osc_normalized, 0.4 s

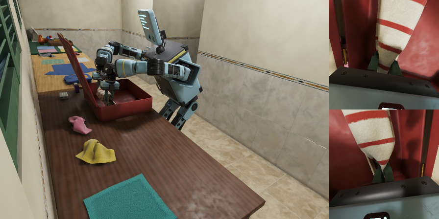R 590 -103 102, 16 0 -99, 99 1 16, 6. L 590 113 101, 15 2 -99, -99 0 -15, 27. Base. Camera 942 1310 654, -50 -74 -45, -84 53 6

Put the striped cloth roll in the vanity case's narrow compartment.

[0.047, -0.001, -0.191, 0.007, -0.044, -0.003, 0.91, 0.044, 0.000, -0.184, -0.007, -0.038, -0.009, 0.61, 0.000, 0.000, 0.000]
